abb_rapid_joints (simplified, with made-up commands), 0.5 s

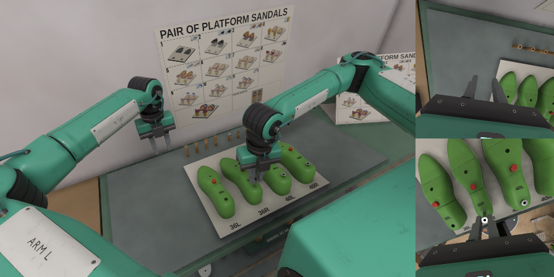R joints 93 21 -92 122 -89 88 -67, 412 -9 123, 2 0 -100, -23 -97 -1, 14. L joints 97 40 -92 92 -85 92 -128, 634 210 169, 0 0 -100, 0 -100 0, 33. Torso joints 588. Base. Camera 84 257 614, 73 -28 -62, -42 -90 -8
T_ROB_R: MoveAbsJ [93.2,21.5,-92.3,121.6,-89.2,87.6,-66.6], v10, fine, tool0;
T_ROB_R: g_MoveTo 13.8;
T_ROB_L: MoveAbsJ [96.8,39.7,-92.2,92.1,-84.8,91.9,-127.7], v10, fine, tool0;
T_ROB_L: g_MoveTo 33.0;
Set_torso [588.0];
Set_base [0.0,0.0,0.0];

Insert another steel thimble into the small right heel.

T_ROB_R: MoveAbsJ [92.6,21.5,-92.2,121.4,-89.3,87.6,-80.3], v10, fine, tool0;
T_ROB_R: g_MoveTo 0.0;
Set_base [0.0,0.1,0.0];
